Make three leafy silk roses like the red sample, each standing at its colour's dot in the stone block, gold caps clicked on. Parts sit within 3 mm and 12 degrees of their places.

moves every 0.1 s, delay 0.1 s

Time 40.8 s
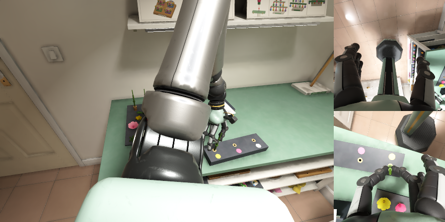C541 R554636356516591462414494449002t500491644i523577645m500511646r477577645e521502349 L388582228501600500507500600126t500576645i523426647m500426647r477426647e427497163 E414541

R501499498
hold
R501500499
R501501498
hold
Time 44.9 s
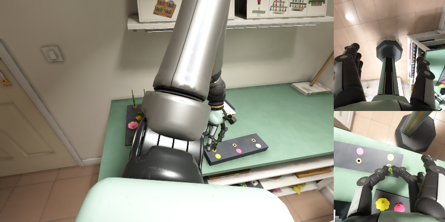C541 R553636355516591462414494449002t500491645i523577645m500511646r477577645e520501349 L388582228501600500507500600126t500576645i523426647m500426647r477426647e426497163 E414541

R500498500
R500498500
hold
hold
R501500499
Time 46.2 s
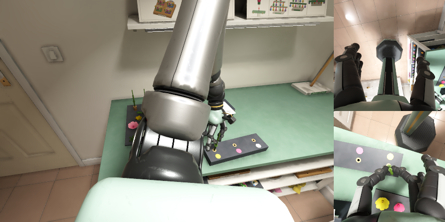C541 R552636355516591462414494449002t500491645i523577645m500511646r477577645e520501349 L388582228501600500507500600126t500576645i523426647m500426647r477426647e427497163 E414541

R501500500
R501499501
R501499500
R501498499
R501497500
hold
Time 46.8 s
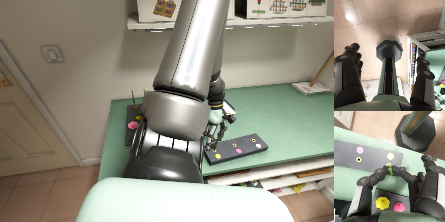C541 R552635356516591462414494449002t500491645i523577645m500511646r477577645e520501349 L388582228501600500507500600126t500576645i523426647m500426647r477426647e426497163 E414541

hold
R501500499
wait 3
R501499499t500506497m500491496
Rt500501500m500499500
Rt500499500m500501500
Rt500499500
Rt500499500m500500499
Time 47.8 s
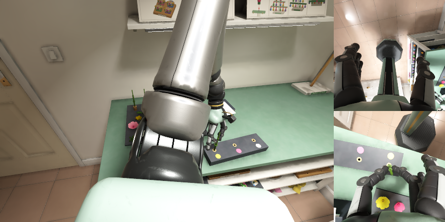C541 R552635356516591462414494449005t500490645i523577645m500513647r477577645e520501349 L388582228501600500507500600126t500576645i523426647m500426647r477426647e426497163 E414541

Rt500498500i500502499m500501500r500502499
Rt500493500i500505498m500505500r500505498
Rt500489500i500514493m500509500r500514493
Ri500515492r500515492
Ri500513491m500504500r500513491
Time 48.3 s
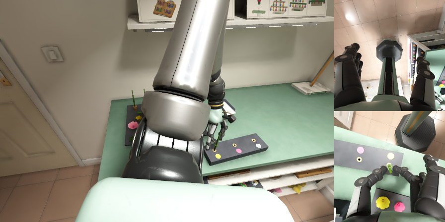C541 R552635356516591462414494449016t500484645i523584642m500517646r477584642e520501349 L388582228501600500507500600126t500576645i523426647m500426647r477426647e426497163 E414541

Ri500512491r500512491
Ri500509493r500509493
hold
hold
Ri500501499r500501499
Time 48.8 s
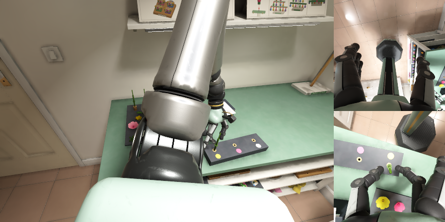C541 R552635356516591462414494449026t500478645i523601630m500521646r477601630e520501349 L388582228501600500507500600126t500576645i523426647m500426647r477426647e426497163 E414541

Ri500501499r500501499
hold
R498497504
R493491513
R484488525500494500500
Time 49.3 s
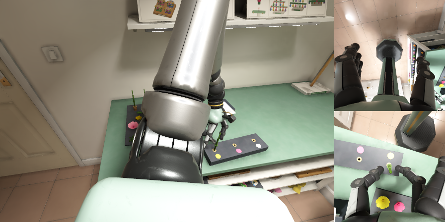C541 R552635357516591462414494449026t500478645i523602629m500521646r477602629e520501349 L388582228501600500507500600126t500576645i523426647m500426647r477426647e426497163 E414541

R475488536500485500500
R468491541500476500500
R465494544500469500500
R466497541500465500500
R469498538500463500500
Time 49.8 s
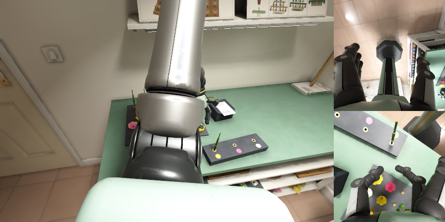C541 R538630376527591469435494424026t500478645i523602629m500521646r477602629e506500351 L388582228501600499507500600126t500576645i523426647m500426647r477426647e427497163 E414541

R472499533501464500500
R473498532501463500500
R474498529501464500500
R475498529501464500500
R476498528501464500500
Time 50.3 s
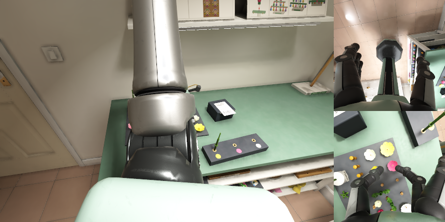C541 R523630395541591493497493400026t500478645i523602629m500521646r477602629e489501353 L389582228501600500507500600126t500576645i523426647m500426647r477426647e427497163 E414541

R476498528501464500500
R476498525501464500500
R474498524501464500500
R470498522500464500500e487500496
R468498521500464500500e488500497
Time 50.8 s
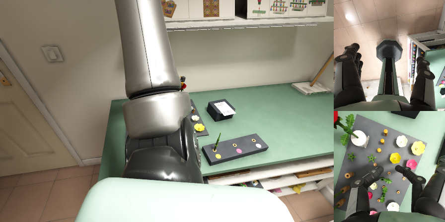C541 R509630410536591521561494421026t500478645i523602629m500521646r477602629e481501351 L389582228501600500507500600126t500576645i523426647m500426647r477426647e427497163 E414541

R465498519501464501500e491500497
R462498516501464501500
R457498514501464500500
R452498514501464500500
R451499515500468500500
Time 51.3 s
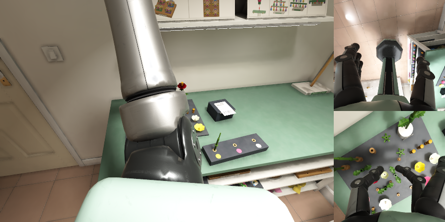C541 R488629421515591539597494477026t500478645i523602629m500521646r477602629e476501349 L389582228501600500507500600126t500576645i523426647m500426647r477426647e427497163 E414541

R454501516500474500500
R463503515500482501500
R475503513500491501500
R487502509
hold
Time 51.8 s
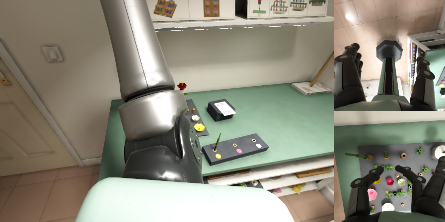C541 R466631430498591541598494518026t500478645i523602629m500521646r477602629e473505352 L389582228501600500507500600126t500576645i523426647m500426647r477426647e427497163 E414541

R500499500
hold
R500499499
hold
R501499499
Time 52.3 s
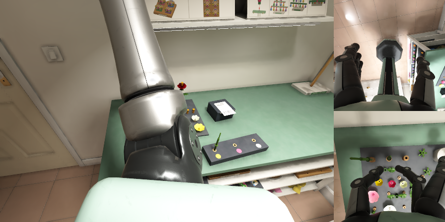C541 R464631431498591541598494518026t500478645i523602629m500521646r477602629e473506352 L389582228501600500507500600126t500576645i523426647m500426647r477426647e427497163 E414541

hold
hold
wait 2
R501506502
R501513506
R501512510
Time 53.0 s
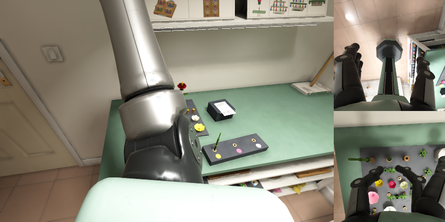C541 R464633432498591541598494518026t500478645i523602629m500521646r477602629e473507353 L389582228501600500507500600126t500576645i523426647m500426647r477426647e427497163 E414541

R501506511
R499501509e497508505
R499499507e496507504
R500498504
R500499502t500502500m500499500
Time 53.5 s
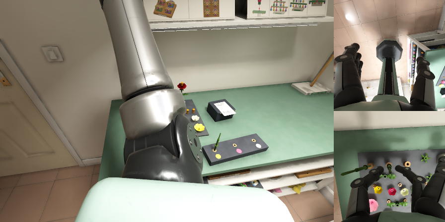C541 R464637437498591541598494518026t500478645i523602629m500521646r477602629e472512357 L389582228501600500507500600126t500576645i523426647m500426647r477426647e427497162 E414541

Rt500505500m500496500
Rt500505500
Rt500505500m500496500
Rt500505500m500496500
R501498499t500505500m500496500
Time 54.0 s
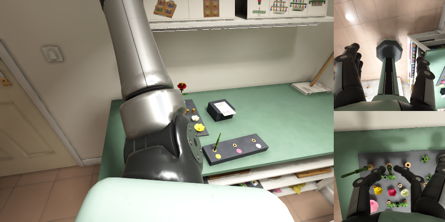C541 R464637438498591541598494518017t500483645i523602629m500517646r477602629e472513357 L389582228501600500507500600126t500576645i523426647m500426647r477426647e427497162 E414541

Rt500505500m500496500
Rt500505500m500496500
Rt500505500m500496500
Rt500505500m500496500
Rt500502499m500497499
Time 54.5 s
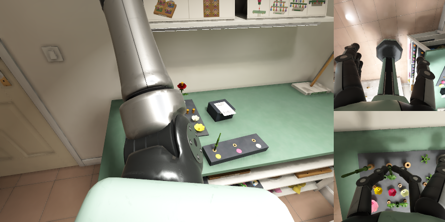C541 R464637438498591541598494518006t500489645i523602629m500512647r477602629e472513357 L389582228501600500507500600126t500576645i523426647m500426647r477426647e427497162 E414541

Rt500506497i500497503m500490496r500497503
Rt500510495i500494505m500483492r500494505
Rt500512494i500494505m500481491r500494505
Rt500513494i500494505m500481491r500494505
Ri500494505r500494505
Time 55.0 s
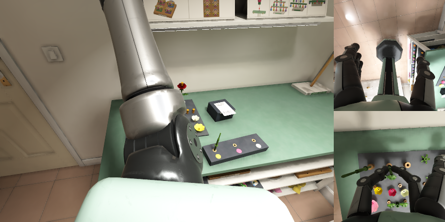C541 R464637438498591541598494518003t500490645i523597634m500511646r477597634e472513357 L389582228501600500507500600126t500576645i523426647m500426647r477426647e427497162 E414541

Ri500493505r500493505
Ri500493505r500493505
hold
R501498499i500496503r500496503
R501494499
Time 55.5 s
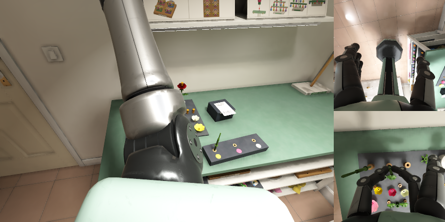C541 R464637438498591541598494518002t500491645i523589640m500511646r477589640e472513357 L389582228501600500507500600126t500576645i523426647m500426647r477426647e427497162 E414541

R501490499t500512495i500499500r500499500
R501487498
R501485498
R501480499
R503475498500502500500
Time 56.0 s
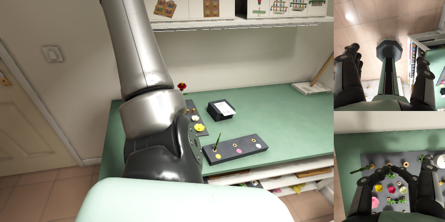C541 R464631437498591541598494518002t500491645i523583644m500511646r477583644e472509355 L389582228501600500507500600126t500576645i523426647m500426647r477426647e427497162 E414541

R511471492500510501500
R523470484500519501500e515477485
R533480476500528500500e528480490
R540494472499533500500e535489499
R540500472499536500500e537497505
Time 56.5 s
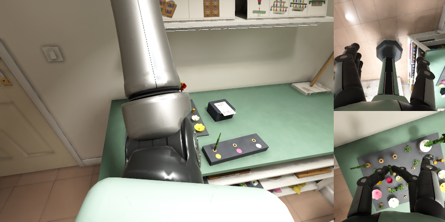C541 R474619430510591540599495486002t500491645i523582644m500511646r477582644e480499348 L389582228501600500507500600126t500576645i523426647m500426647r477426647e427497163 E414541

R537502474500536500500e533503508
R534501476500535500500e521504506
R534500475499536499500e510504505
R535499476499536499500e506504504
R536500476500536500500
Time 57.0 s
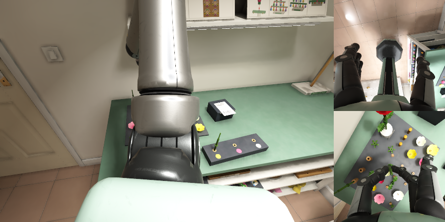C541 R494619417532591525570495428002t500491645i523582644m500511646r477582644e495498350 L389582228501600500507500600126t500576645i523426647m500426647r477426647e427497163 E414541

R539500474500536500500
R541500473499535500500
R545500470499532500500
R550499467499529499500
R551499465500518499500
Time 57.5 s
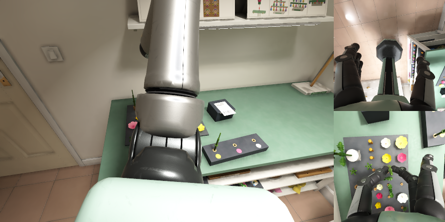C541 R516619402541591501513495401002t500491645i523582644m500511646r477582644e504498350 L389582228501600500507500600126t500576645i523426647m500426647r477426647e427497162 E414541

R552499464500508500500
R551499464
R548499467e508487482
R534499476e469487492
R521498485e446491501
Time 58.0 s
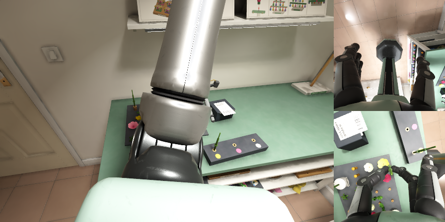C541 R542619384541591496501495400002t500491645i523582644m500511646r477582644e515492341 L388582228501600500507500600126t500576645i523426647m500426647r477426647e426497163 E414541

R513497491e456497504
R512498492e480500502
R515499490e493500500
R516499490e498500500
R514499490
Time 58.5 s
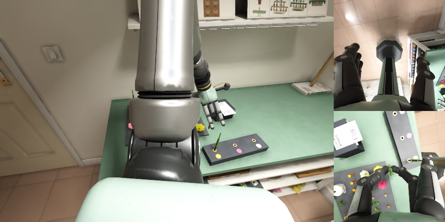C541 R550619379541591495501494400002t500491645i523582644m500511646r477582644e499490341 L389582228501600500507500600126t500576645i523426647m500426647r477426647e427497163 E414541

R515499489
R528501480e497503504
R542503471e487511514
R543511471501500499500e488521524
R534517476e495526528
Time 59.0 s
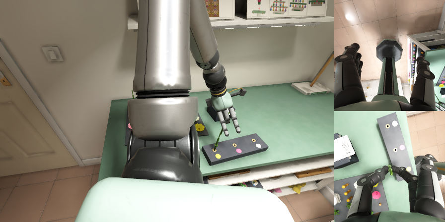C541 R565620369541591495501495400002t500491645i523582644m500511646r477582644e497492344 L389582228501600500507500600126t500576645i523426647m500426647r477426647e427497163 E414541

R524515483e498523523
R519508488e502515514
R511502492e503507506
hold
hold
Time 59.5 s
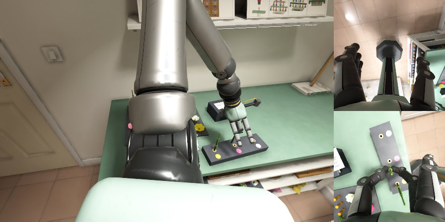C541 R574626362541591496501495400002t500491645i523582644m500511646r477582644e497502353 L388582228501600500507500600126t500576645i523426647m500426647r477426647e426497163 E414541

R501500499
hold
hold
hold
hold
hold
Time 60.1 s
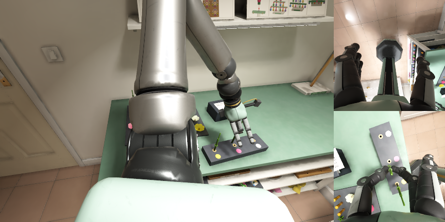C541 R574626362541591496501495400002t500491645i523582644m500511646r477582644e497502354 L388582228501600500507500600126t500576645i523426647m500426647r477426647e426497163 E414541

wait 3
R505503499499499500500
R509505499
R510506499499500500500
R509505499
R506504499
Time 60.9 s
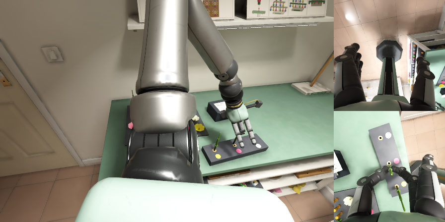C541 R577628362542591495501494400002t500491645i523582644m500511646r477582644e499504356 L388582228501600500507500600126t500576645i523426647m500426647r477426647e426497163 E414541

R503501499500500500500
hold
hold
R501500499
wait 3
R501500499
R501502499
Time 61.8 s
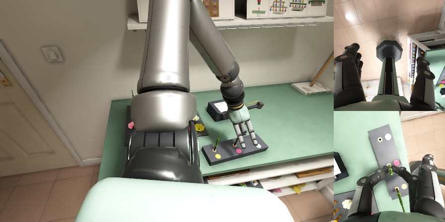C541 R579629362542591494501493400002t500491645i523582644m500511646r477582644e500506357 L388582228501600500507500600126t500576645i523426647m500426647r477426647e426497163 E414541

R501503499
R501504499
R501505499
R501505499
R501505499
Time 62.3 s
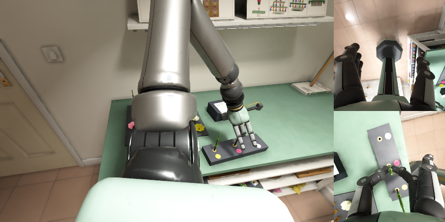C541 R579631362542591494501493400002t500491645i523582644m500511646r477582644e501507358 L388582228501600500507500600126t500576645i523426647m500426647r477426647e426497163 E414541

R501505499
R500505499
R500505499
R501505499
R501505499
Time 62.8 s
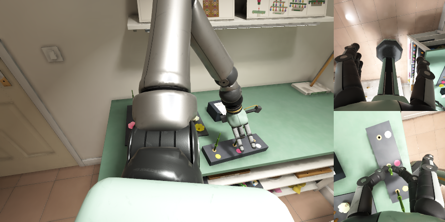C541 R579635362542591494501493400002t500491645i523582644m500511646r477582644e502509359 L388582228501600500507500600126t500576645i523426647m500426647r477426647e426497163 E414541

R501505499
R501505499
R501503499
R501499499
hold
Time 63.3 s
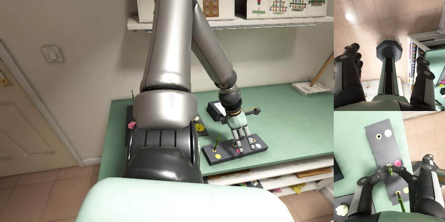C541 R579637362542591494501493400002t500491645i523582644m500511646r477582644e503511360 L388582228501600500507500600126t500576645i523426647m500426647r477426647e426497163 E414541

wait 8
Rt500506497i500503498m500490496r500503498
Rt500501500i500501500m500499500r500501500
Rt500499500m500501500
hold
Rt500499500m500500499
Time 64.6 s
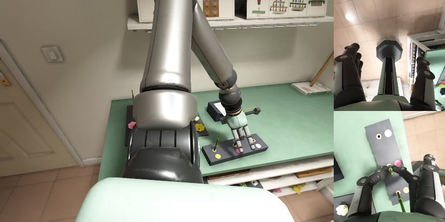C541 R579637362542591494501493400006t500489645i523583644m500513647r477583644e503511360 L388582228501600500507500600126t500576645i523426647m500426647r477426647e426497163 E414541

Rt500498500m500501500
Rt500493500i500505497m500505500r500505497
Rt500489499i500511493m500509500r500511493
Rt500490500i500513491r500513491
Ri500507495m500504500r500507495
Ri500508493r500508493
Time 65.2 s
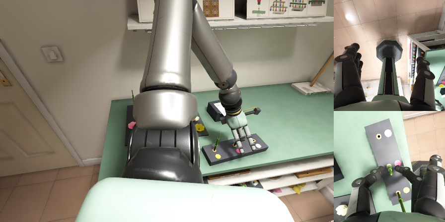C541 R579637362542591494501493400022t500481645i523592638m500520646r477592638e503511360 L388582228501600500507500600126t500576645i523426647m500426647r477426647e426497163 E414541

Ri500507494r500508494
Ri500508493
Ri500506495
Rr500501499
Ri500504496
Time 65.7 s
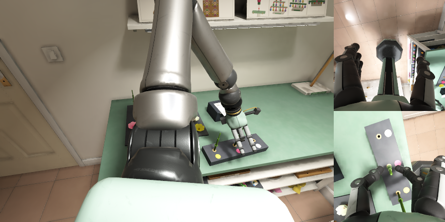C541 R579637362542591494501493400026t500477645i523599632m500521646r477601630e503511360 L388582228501600500507500600126t500576645i523426647m500426647r477426647e426497163 E414541

hold
Rr500502498
Ri500504496
R494497499i500504496
R484491499
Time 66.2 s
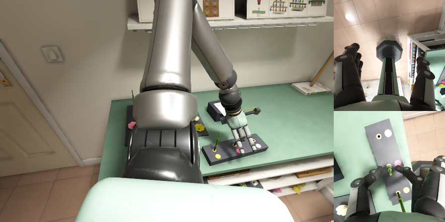C541 R578637362542591494501493400026t500477645i523599632m500521646r477601631e503511360 L388582228501600500507500600126t500576645i523426647m500426647r477426647e426497163 E414541

R474480501
R468469504
R461469511
R452481521
R445492529
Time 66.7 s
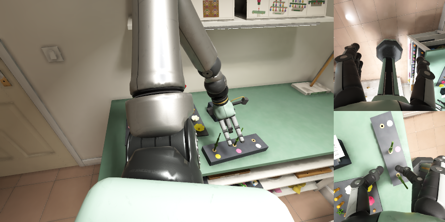C541 R561625366542591495501494400026t500477645i523599632m500521646r477601631e491499351 L388582228501600500507500600126t500576645i523426647m500426647r477426647e426497163 E414541

R443498531
R443500531500500501500
R444500529
R444499529
R444499530500499501500
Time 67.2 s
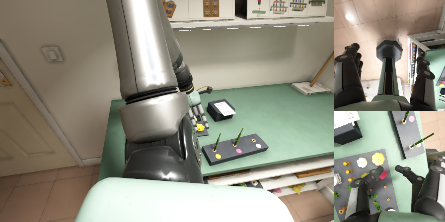C541 R530624382542591494501493400026t500477645i523599632m500521646r477601631e478496345 L389582228501600499507500600126t500576645i523426647m500426647r477426647e427497163 E414541

R445499529500493501500e479507499
R444499529500485500500e478506497
R444499528500476500500e488503497
R443499528501469501500e495500498
R445499527501465501500e497501499
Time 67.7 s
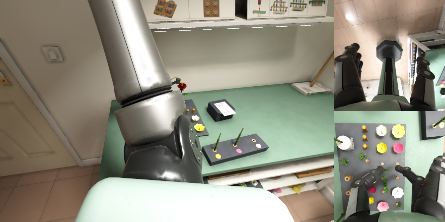C541 R500624398542591505528493404026t500477645i523599632m500521646r477601631e469498343 L389582228501600500507500600126t500576645i523426647m500426647r477426647e427497163 E414541

R448499527501464501500e503502503
R449499526501463501500e512503509
R449499526501463500500e518505514
R448499527501464500500e520511519
R448500528500466500500e520517522
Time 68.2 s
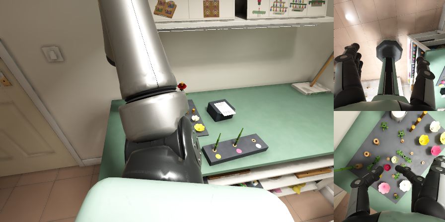C541 R470624414528591530582494443026t500477645i523599632m500521646r477601631e473499346 L389582228501600500507500600126t500576645i523426647m500426647r477426647e427497163 E414541

R450504527500470501500e514523524
R455512523501477501500e499526521
R466516517501485500500
R479516511501493500500
R489512505
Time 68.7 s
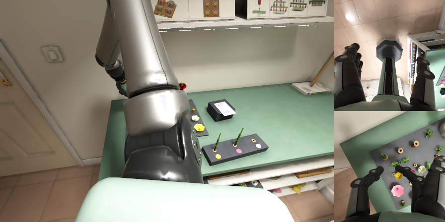C541 R447630427513591539598494483026t500477645i523599632m500521646r477601631e476510356 L389582228501600500507500600126t500576645i523426647m500426647r477426647e427497162 E414541

R496505501
hold
R501499499
hold
hold
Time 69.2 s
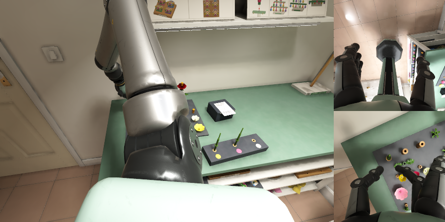C541 R444633428512591539598495483026t500477645i523599632m500521646r477601631e474513358 L389582228501600500507500600126t500576645i523426647m500426647r477426647e427497162 E414541

hold
hold
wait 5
R502504502500499500500
R503509506
R504508509
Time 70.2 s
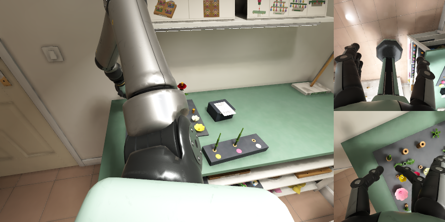C541 R445633428512591539598495484026t500477645i523599632m500521646r477601631e474514359 L389582228501600500507500600126t500576645i523426647m500426647r477426647e427497163 E414541

R504505511
R503501510
R502499508
R502498505
R502498503t500502500i500503497m500499500r500502498
